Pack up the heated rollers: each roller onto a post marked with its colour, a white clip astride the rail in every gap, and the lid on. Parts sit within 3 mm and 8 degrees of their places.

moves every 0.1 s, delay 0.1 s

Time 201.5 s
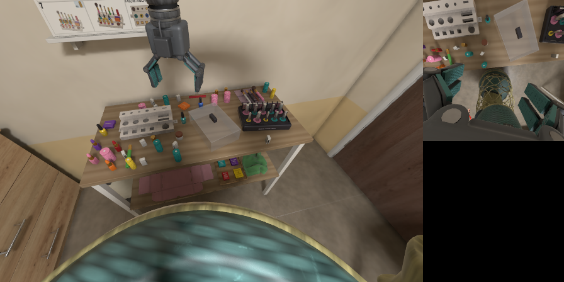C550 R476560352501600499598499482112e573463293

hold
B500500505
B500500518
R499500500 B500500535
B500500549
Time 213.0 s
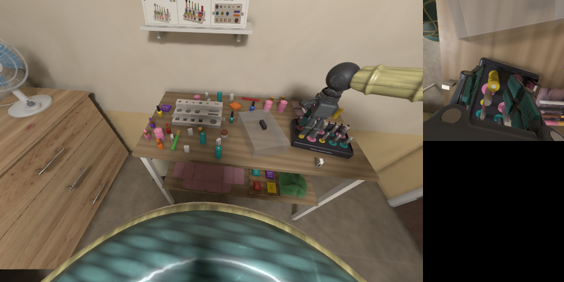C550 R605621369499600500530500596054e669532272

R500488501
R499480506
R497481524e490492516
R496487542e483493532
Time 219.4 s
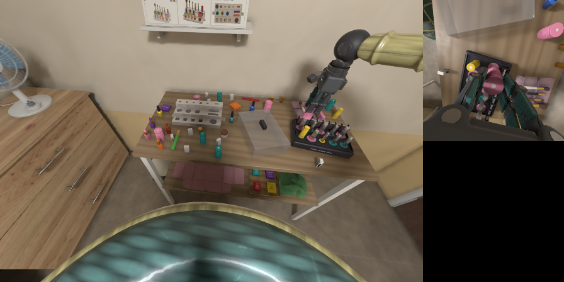C550 R610604384500600499529501596035e664525279

R499500500
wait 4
R499499500
hold
R499499500
hold
hold
R500503499
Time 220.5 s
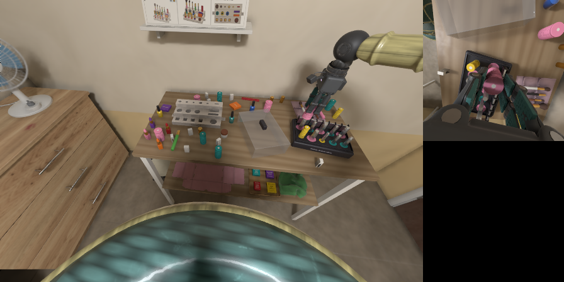C550 R610604384500600499529501596035e664525279

R500508499501500499500
R500510500
R500510500
R500512500
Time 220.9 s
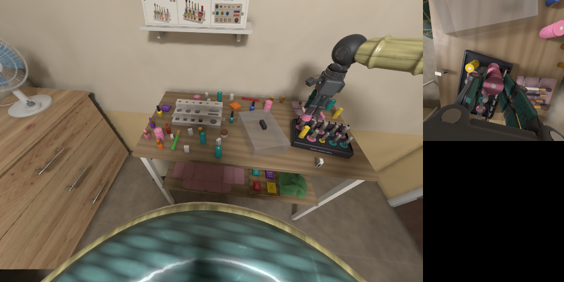C550 R610607384501600500529500596035e664526279

R500515500e503508502
R499520500
R499524500
R499521499
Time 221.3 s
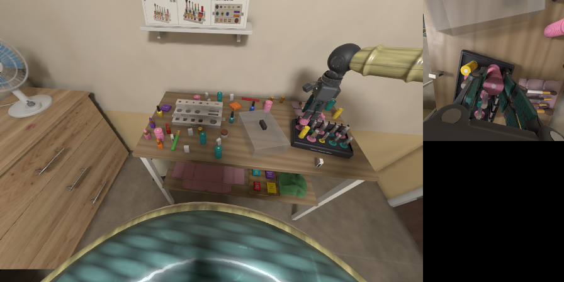C550 R610614384501600500530500596035e664529281

R499515499
R499507500
hold
hold
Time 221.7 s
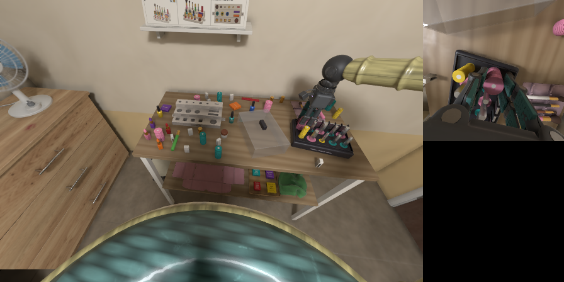C550 R610621384501600500529500596035e664531282

R500500499500500500519
hold
hold
R499499500
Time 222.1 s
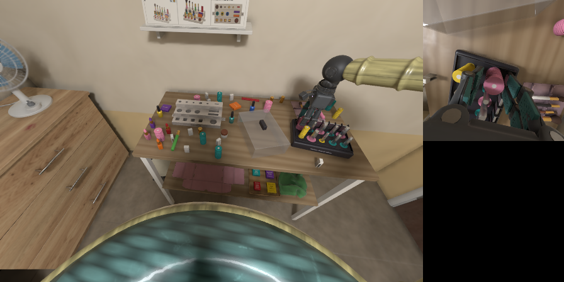C550 R610621384501600500529500596054e664531282

R499497500
R499489501
R497481504e499496499
R489481516
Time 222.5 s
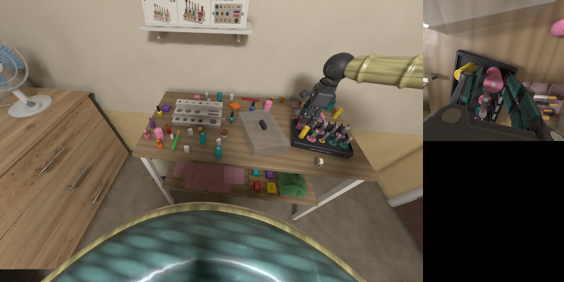C550 R610618384501600500529500596054e664530282

R479486530
R473492540
R472495542e472497540
R473498542
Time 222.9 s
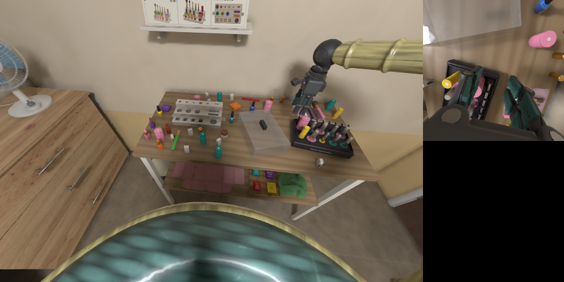C550 R601613398501600499529500596054e657526292

R473500542
R472502542
R472504541e470507535
R475507537
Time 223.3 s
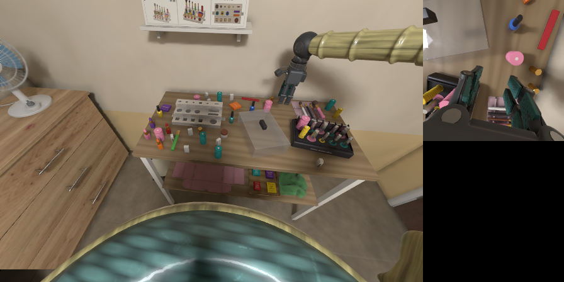C550 R589613416501600499529501596054e643526310

R479511531
R486514522
R492515512
R497512505
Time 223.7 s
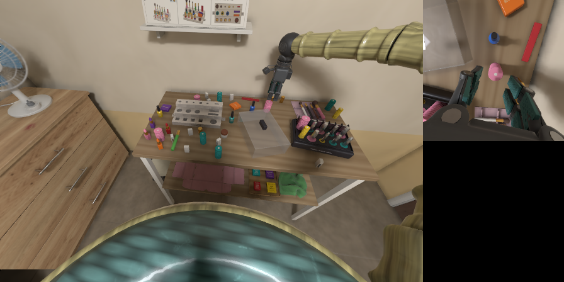C550 R581618428501600499529501596054e632530323

R499506501
hold
R501500499
hold
